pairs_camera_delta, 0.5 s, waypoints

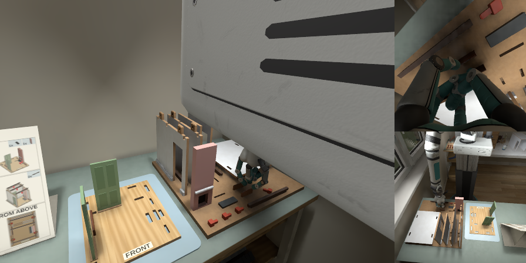R 189 183 686, -5 93 36, -53 -33 78, 20, tips 0 -14 145, -20 7 92, 12 16 147, -12 17 147, 14 4 119. Base. Camera 469, 5 -93 -36

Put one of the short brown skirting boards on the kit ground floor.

position x=-2 y=+23 z=+9 rotation rx=+0.2 ry=+0.0 rz=+0.0 grip=-1 thumb thumb_x=+0 thumb_y=+0 thumb_z=+0 index index_x=+0 index_y=-1 index_z=+2 middle middle_x=+1 middle_y=+0 middle_z=+0 ring ring_x=+0 ring_y=+0 ring_z=+0 little little_x=+2 little_y=+0 little_z=-3
